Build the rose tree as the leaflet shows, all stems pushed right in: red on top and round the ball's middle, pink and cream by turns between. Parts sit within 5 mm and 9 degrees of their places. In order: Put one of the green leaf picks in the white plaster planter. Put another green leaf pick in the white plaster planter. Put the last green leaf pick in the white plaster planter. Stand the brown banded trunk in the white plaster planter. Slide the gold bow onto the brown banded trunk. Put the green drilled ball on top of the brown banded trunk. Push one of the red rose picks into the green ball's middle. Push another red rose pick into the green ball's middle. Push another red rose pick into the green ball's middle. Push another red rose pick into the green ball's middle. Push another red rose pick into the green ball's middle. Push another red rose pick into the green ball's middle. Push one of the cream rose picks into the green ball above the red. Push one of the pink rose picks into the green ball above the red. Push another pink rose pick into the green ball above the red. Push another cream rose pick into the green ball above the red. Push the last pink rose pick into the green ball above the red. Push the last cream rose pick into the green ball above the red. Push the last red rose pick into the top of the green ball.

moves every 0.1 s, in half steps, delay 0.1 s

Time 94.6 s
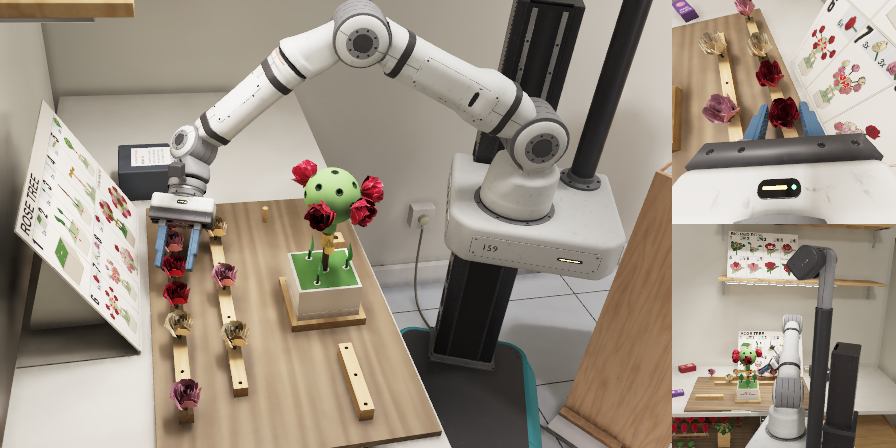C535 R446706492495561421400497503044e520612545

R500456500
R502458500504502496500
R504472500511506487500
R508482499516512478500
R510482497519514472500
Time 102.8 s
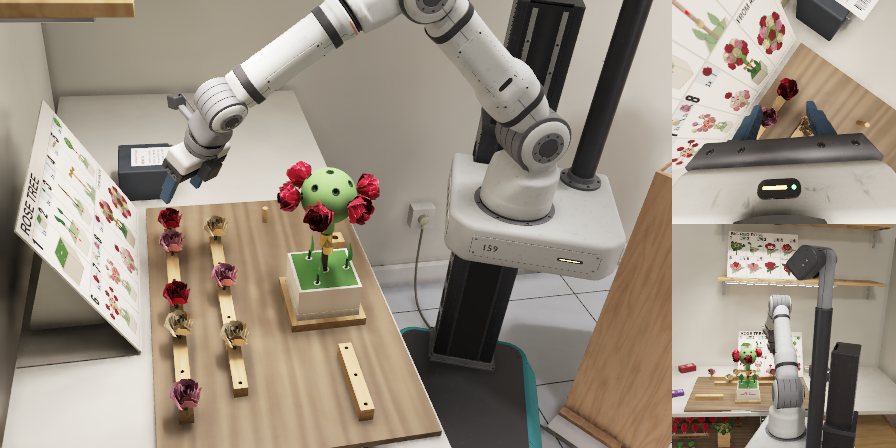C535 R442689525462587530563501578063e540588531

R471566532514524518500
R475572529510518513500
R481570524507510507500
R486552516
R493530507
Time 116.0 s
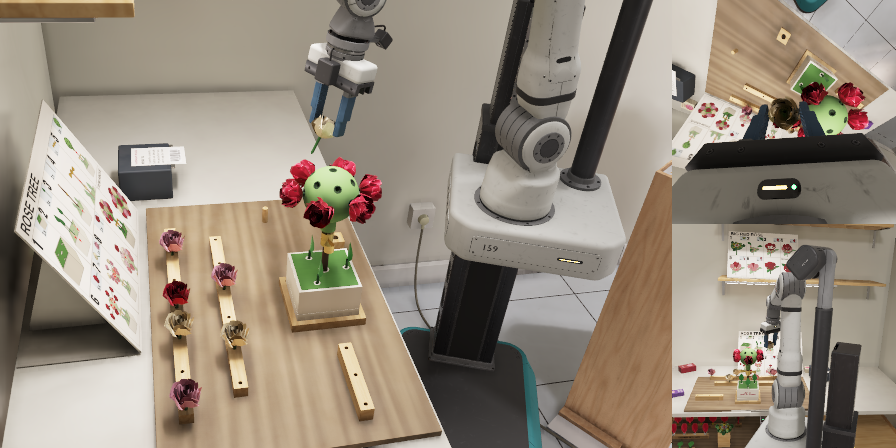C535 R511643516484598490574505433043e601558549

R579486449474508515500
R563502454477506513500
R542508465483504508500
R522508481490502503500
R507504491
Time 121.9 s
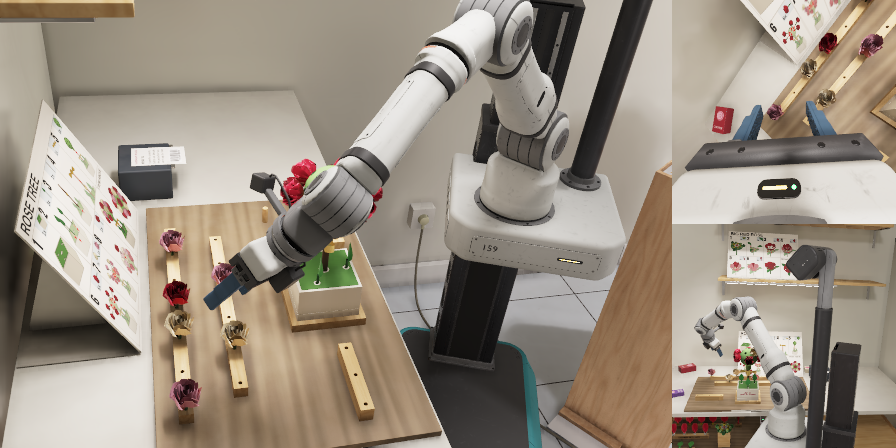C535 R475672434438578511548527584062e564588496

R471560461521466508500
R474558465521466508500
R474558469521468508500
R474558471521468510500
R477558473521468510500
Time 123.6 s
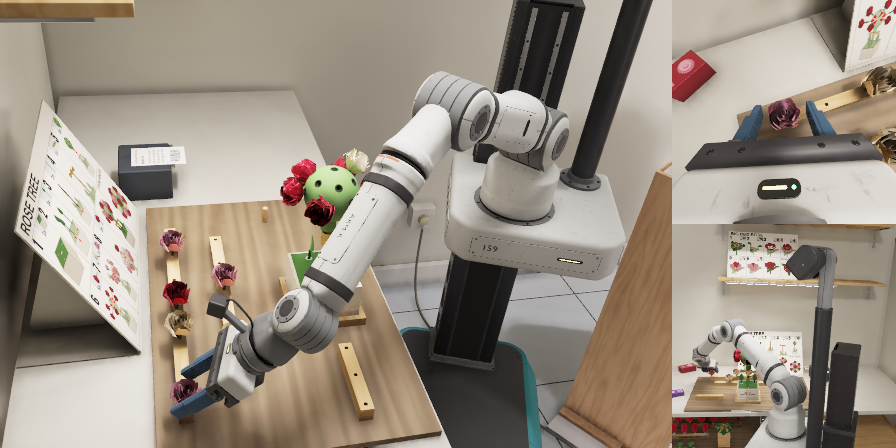C535 R461706421427568502503500600062e552615481

R500500500500500500460
R500498500500500500460
R500498500500500500460
R500500500500500500490
R500494502500500500490
R500482502500500500490
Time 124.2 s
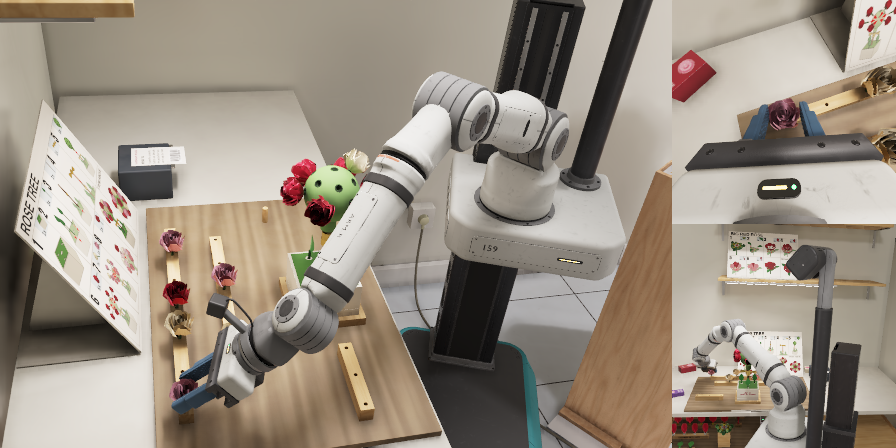C535 R461706421427568502503500600044e552615481

R500468500
R500456500
R502452502502496496500
R509454507507488487500
R518450516512480479500
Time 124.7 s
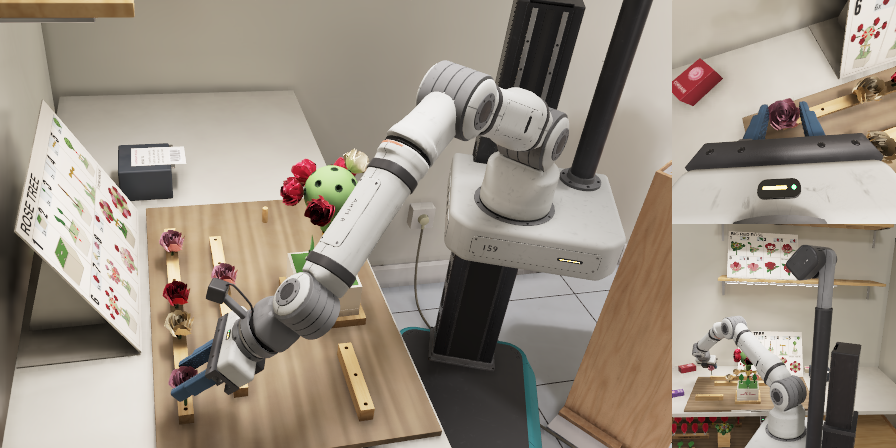C535 R461698421427569502502500600043e554611483

R529440527513476472500
R537428540513474470500
R542420549512474468500
R543414555514474468500
R543410561514474468500
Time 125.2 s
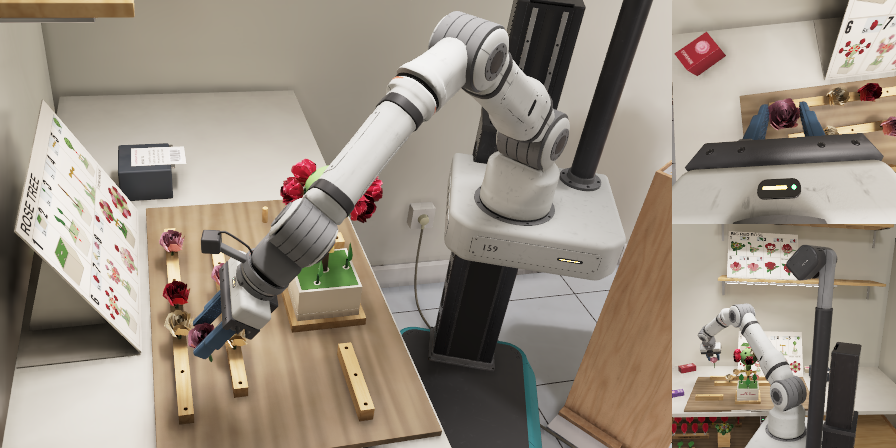C535 R468682429444583496481491598043e557595494

R544408565512474468500
R543410572512474468500
R541414574512474468500
R541418576512474468500
R544424581512474468500
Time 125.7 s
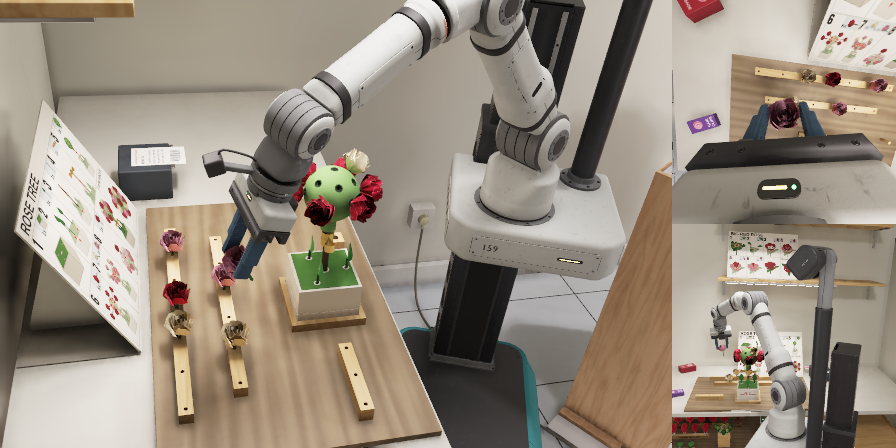C535 R479660445469595496456489589043e563580509

R546432585512474468500
R548444587510476469500
R550456587510476469500
R545470575509480475500
R535484556506486481500
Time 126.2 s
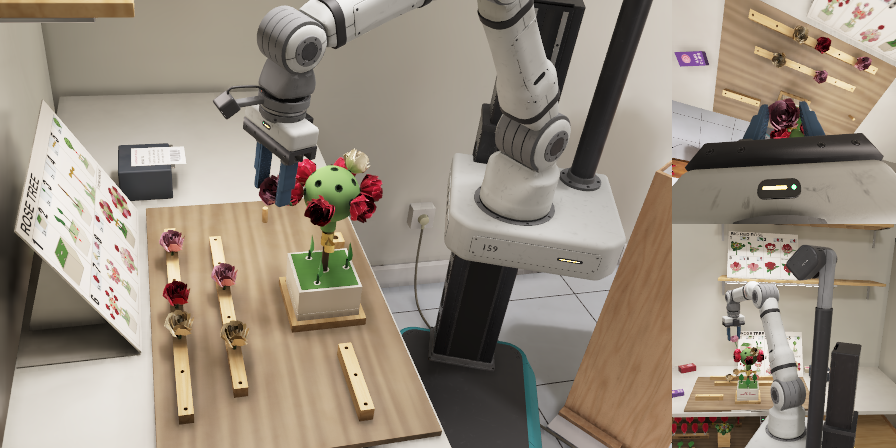C535 R492644468497600501434497575043e568571522

R520494534505492489500
R510498515
hold
hold
hold
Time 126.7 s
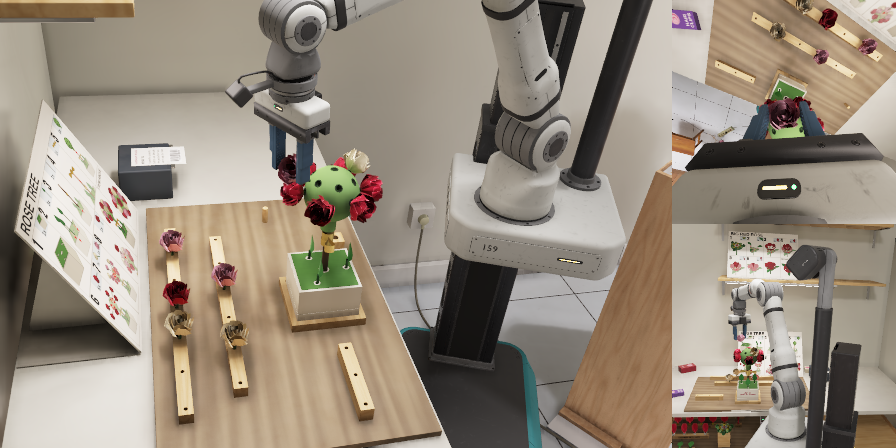C535 R496642474503600503430500572043e569570524

hold
R507502507498502500509
R512506515496504500500
R516508518
R514510516496502500500
R512514513
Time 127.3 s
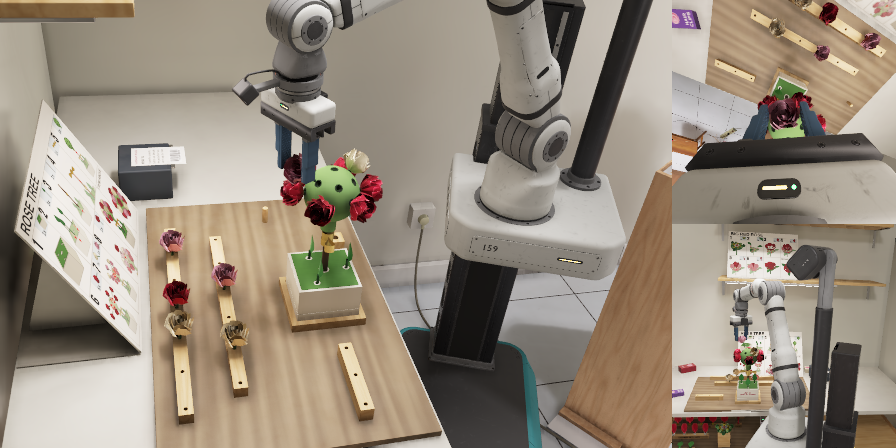C535 R498643476503600501431501573044e571568526

R512516513
R516520514
R518522516
R518520516
R514516513
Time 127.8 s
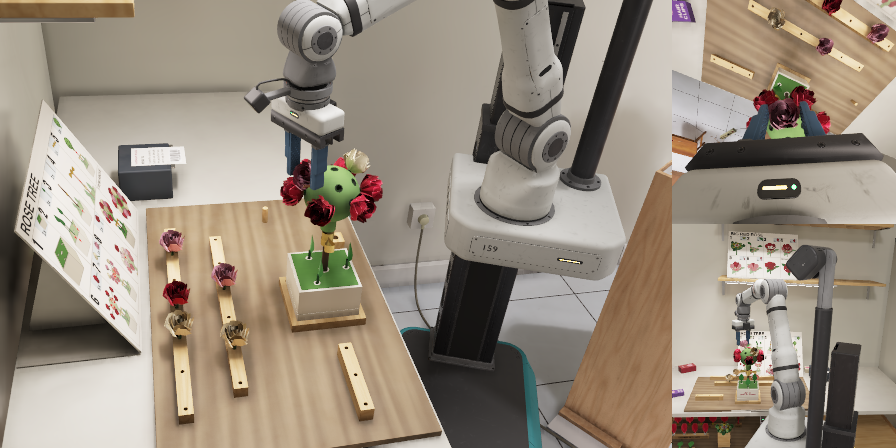C535 R502648480503600500432502573044e574566529

R507510507
hold
hold
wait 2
R500500500500500500518
hold
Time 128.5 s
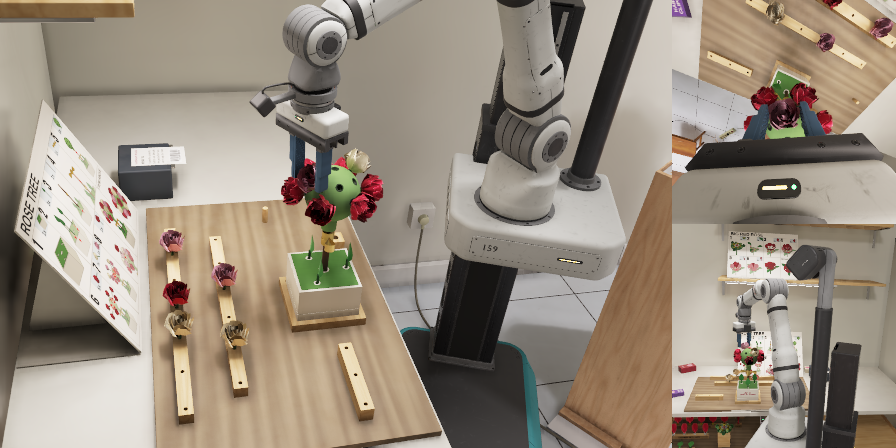C535 R503650481503600500432502573044e576566530

hold
hold
hold
hold
R500492500
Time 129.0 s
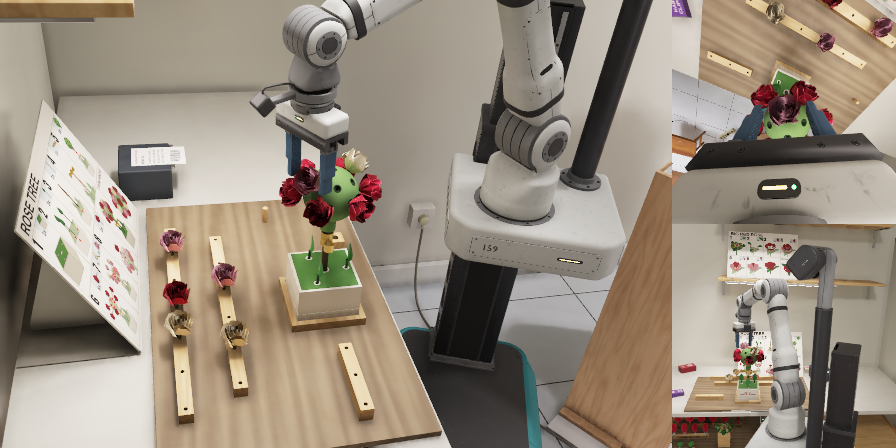C535 R503650481503600500432502573062e576566530

R500480500
R496462502498498500500
R489446507494494501500
R472446519486488504500
R450460536479480509500
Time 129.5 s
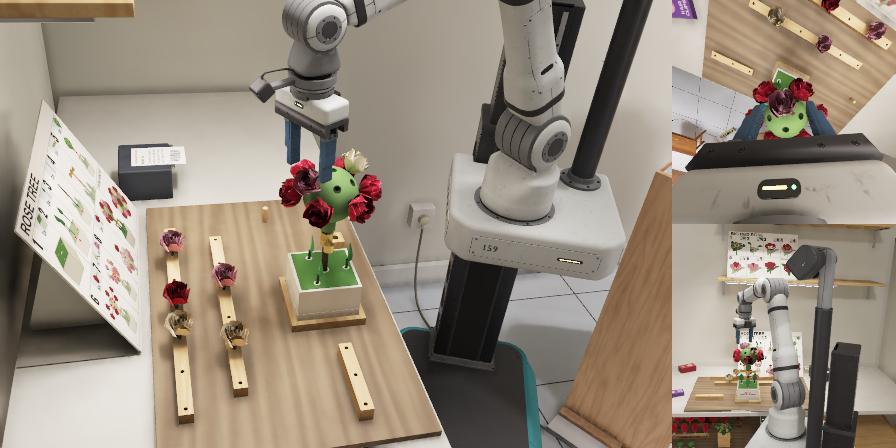C535 R502642482503600498430503571062e577565532

R435486546475476511500
R431510546473476513500
R434534538473476513500
R439552529474474515500
R444568521476474515500
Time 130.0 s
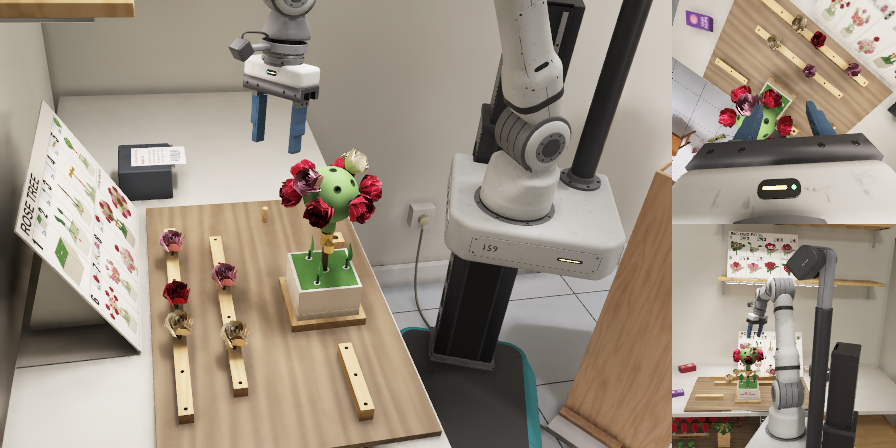C535 R488641491496597478418510556062e574565538

R449578514476476515500
R457588507476476515500
R462594502474474515500
R468596500476474515500
R471596497476476515500
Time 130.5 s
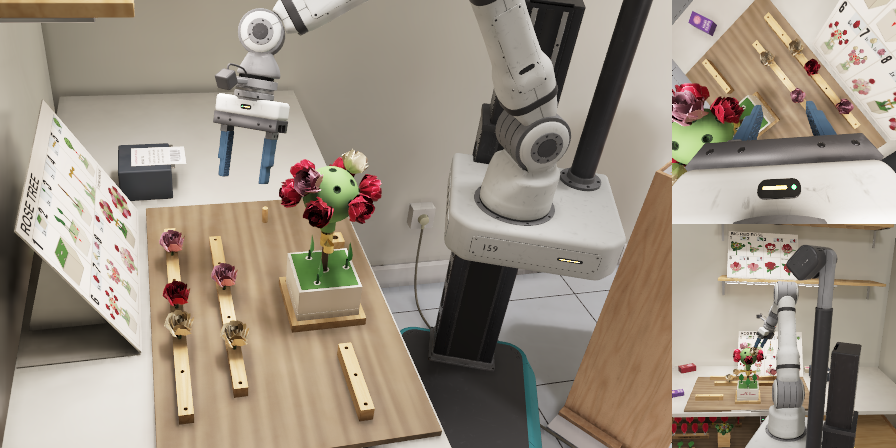C535 R475661494493589456406509534062e561570540

R477596495478478515500
R483596492478476515500
R487596491478476515500
R491596489478476515500
R494592487481482512500
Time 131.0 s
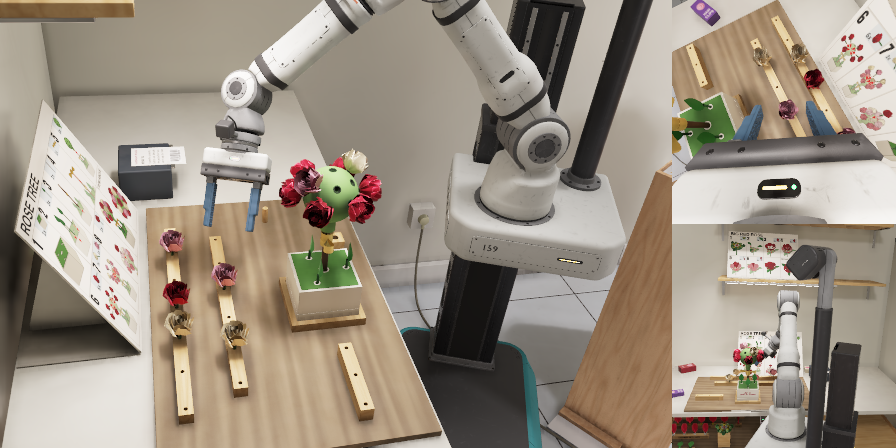C535 R470688492494576435401501510062e541585542

R496584482489488509500
R498568480495494505500
R500550484
R501528492
R500510496
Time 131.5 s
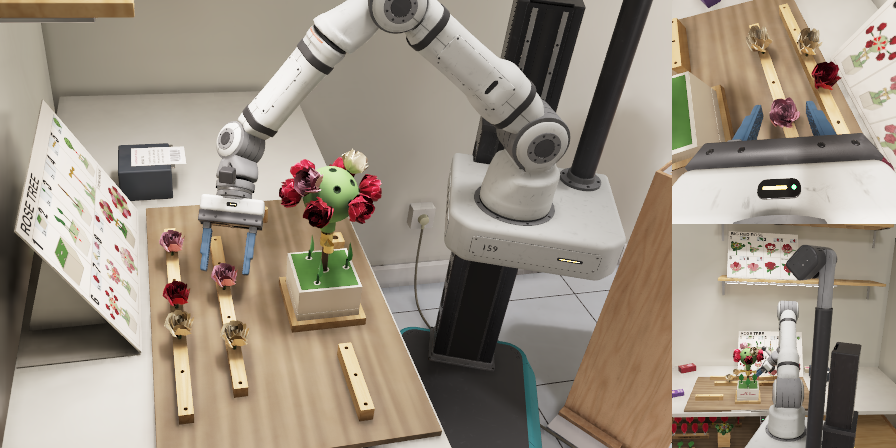C535 R469705488496571429400497502062e532594540

R500502498
R500500500
hold
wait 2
R500500500500500500460
R500500500500500500460
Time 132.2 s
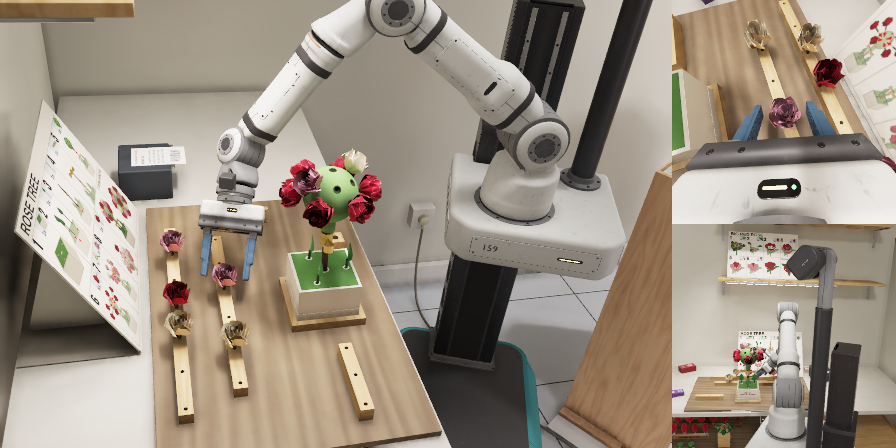C535 R469706488496571429400496502062e532595539

R500500500500500500460
R500500500500500500460
R500500500500500500460
R500500500500500500490
R500498500500500500490
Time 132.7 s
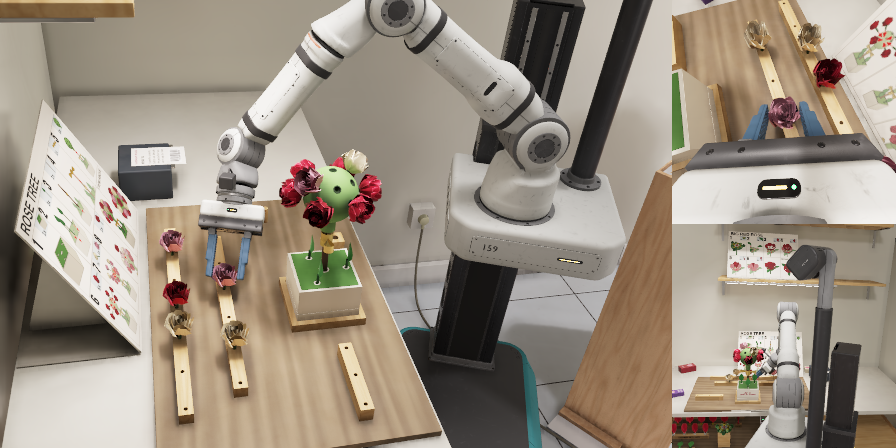C535 R469706488496571429400496502044e532595539

R500488500500500500490
R500476500
R500460500
R500450500
R500438504507492505500
